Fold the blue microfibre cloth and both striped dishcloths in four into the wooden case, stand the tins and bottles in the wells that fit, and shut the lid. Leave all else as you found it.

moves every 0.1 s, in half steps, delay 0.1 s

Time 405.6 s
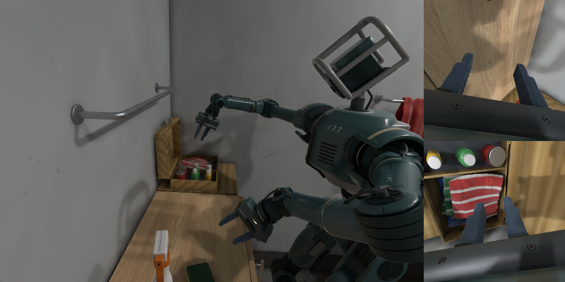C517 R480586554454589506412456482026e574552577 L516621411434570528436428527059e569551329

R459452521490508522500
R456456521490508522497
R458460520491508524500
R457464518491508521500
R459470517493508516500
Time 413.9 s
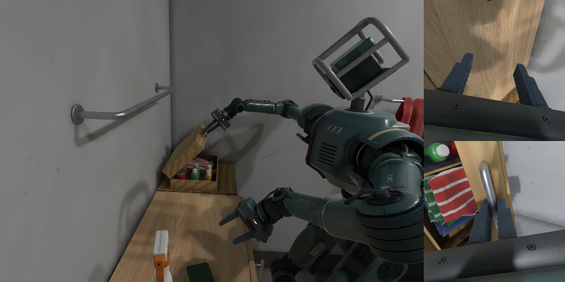C517 R493584564426567502433426502010e606553585 L516621411434569528436428527059e569552329

R526534501
R524534502
R524536502
R522536501
R520538502
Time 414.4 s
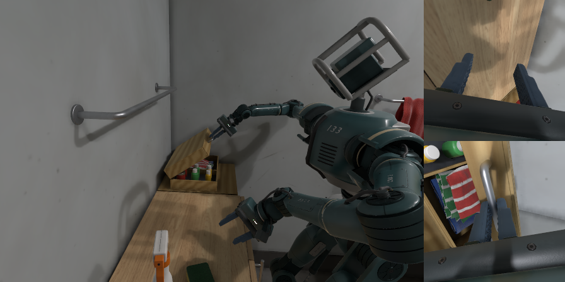C517 R500592564426567502433426501010e613552585 L516621411434569528436428527059e569552329

R520538502
R518538503
R517540502
R515540503
R513538502
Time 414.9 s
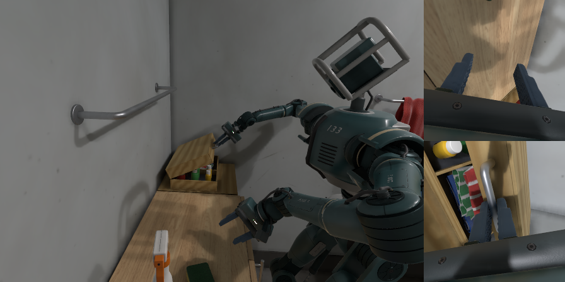C517 R506602564426567502433426501010e617551585 L516621411434569528436428527059e569552329

R511536503
R508532502
R508530502
R506530503
R505526501497500499500
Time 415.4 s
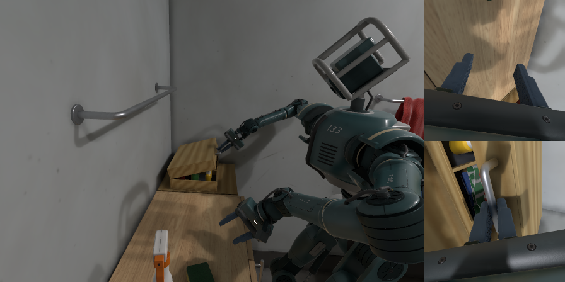C517 R510611564426567502433426501010e618551585 L516621411434569528436428527059e569552329

R504522502
R501516502500500500500
R499510503
hold
hold
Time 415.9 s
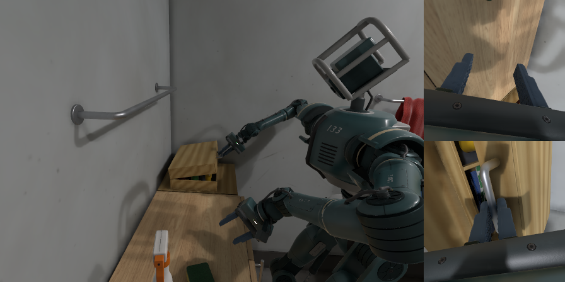C517 R511615564426567502433426501010e618551585 L516621411434569528436428527059e569551329

R498502504
R499506503
R501510502
R501510502
R501512502
R502512503
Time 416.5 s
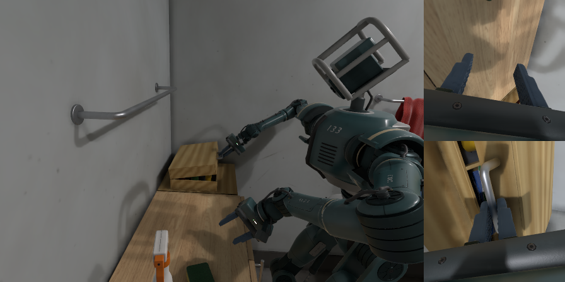C517 R512617564426567502433426501010e618551585 L516621411434569528436428527059e569552329

R502512503
R502512503
R501512502
R501512502
R501512502
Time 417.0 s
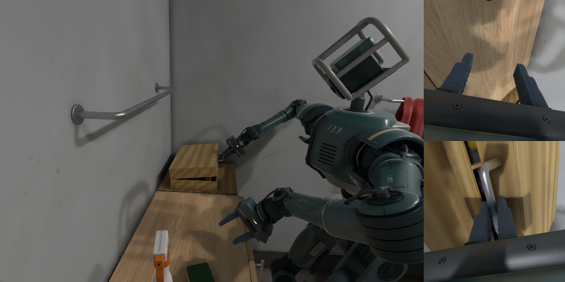C517 R512620564426567502433426501010e617551585 L516621411434569528436428527059e569552329

R501512502
R501512502
R499510503
R499510503
R499510503
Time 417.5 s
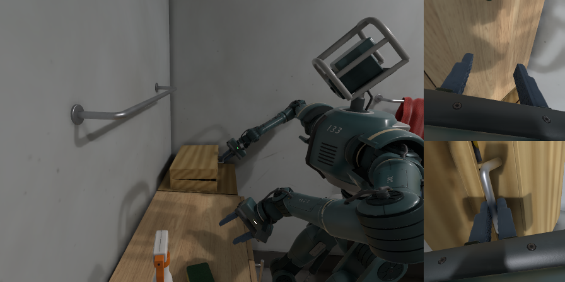C517 R513623564426567502433426501010e617552585 L516621411434569528436428527059e569552329

R499510503
R499508503
R499506503
R499506503
R499506503
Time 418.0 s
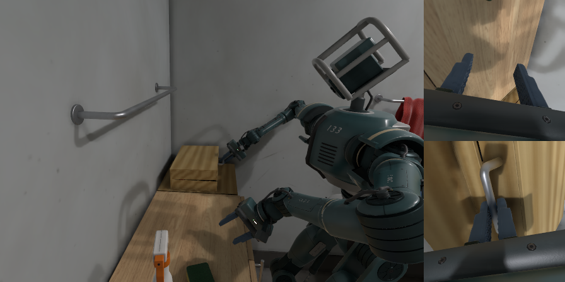C517 R513625564426567502433426501010e616552585 L516621411434569528436428527059e569552329

R499506503
R499506503
R499506503
R499504503
R499504503
